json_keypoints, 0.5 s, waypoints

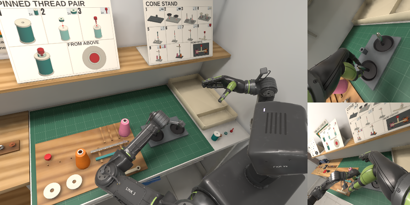R 357 -202 1183, 16 90 -42, 99 -17 0, 96, tips 15 -12 123, 21 106 124, 4 106 125, -13 107 122, -28 104 102. L 465 -35 893, 2 1 -100, -77 64 -1, 6, tips 15 -32 124, 16 -61 125, 7 -45 69, -10 -42 62, -22 -41 56. Base. Camera 43 415 1681, 53 -48 -70, -56 -81 14
{"right": {"points": [338.4, -309.2, 1232.7, 300.0, -191.9, 1182.5, 414.3, -211.7, 1182.8], "thumb": [15.0, -12.0, 123.1], "index": [21.1, 105.7, 124.2], "middle": [4.0, 106.2, 125.3], "ring": [-12.5, 106.7, 121.6], "little": [-28.1, 104.4, 102.2]}, "left": {"points": [463.2, -36.7, 1013.0, 455.2, -27.2, 892.9, 475.2, -43.8, 893.1], "thumb": [15.4, -31.7, 123.7], "index": [15.6, -60.7, 125.3], "middle": [6.8, -44.6, 69.3], "ring": [-9.8, -42.0, 61.7], "little": [-21.6, -40.8, 56.3]}, "base": [0.0, 0.0, 0.000]}

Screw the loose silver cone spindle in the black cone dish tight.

{"right": {"points": [338.5, -309.1, 1232.9, 300.1, -191.9, 1182.4, 414.4, -211.7, 1182.7], "thumb": [14.9, -11.9, 123.1], "index": [21.1, 105.6, 124.3], "middle": [3.9, 106.2, 125.3], "ring": [-12.6, 106.7, 121.6], "little": [-28.2, 104.3, 102.2]}, "left": {"points": [463.2, -37.0, 1013.1, 457.4, -29.3, 893.1, 472.8, -42.1, 893.2], "thumb": [13.3, -46.3, 120.8], "index": [17.6, -46.7, 122.3], "middle": [6.7, -44.6, 68.6], "little": [-21.3, -40.9, 56.3]}, "base": [-0.1, 0.2, 0.000]}
